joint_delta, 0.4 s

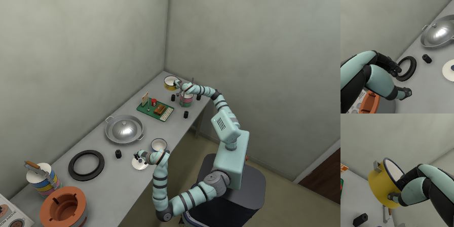R joints 82 77 -35 107 78 -128 107, 609 -394 325, 32 -38 -87, 72 -49 48, 0, tips 13 33 104, 17 46 105, 4 46 105. L joints 66 65 5 115 118 -136 81, 523 299 323, 18 -3 -98, -97 17 -18, 37, tips 13 -14 105, 18 -64 106, 3 -64 105. Torso joints 151. Base. Camera 216 819 1312, 22 -67 -71, -91 -40 8

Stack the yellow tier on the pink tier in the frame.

R506492496498499491505501t503513495i500492497m500496498 L493496509496496500491501t500500500 B468418429
